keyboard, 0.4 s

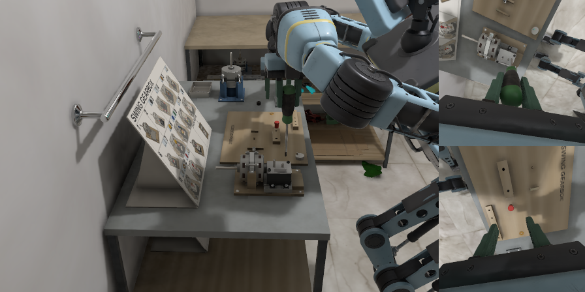R 168 595 1319, -1 100 0, -100 -1 7, 53. L 155 473 1007, 1 100 -1, 100 -1 7, 31. Base. Camera 721, -2 51 86, 100 3 0

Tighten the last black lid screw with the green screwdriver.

L> a22 r5 s15 q46 x31
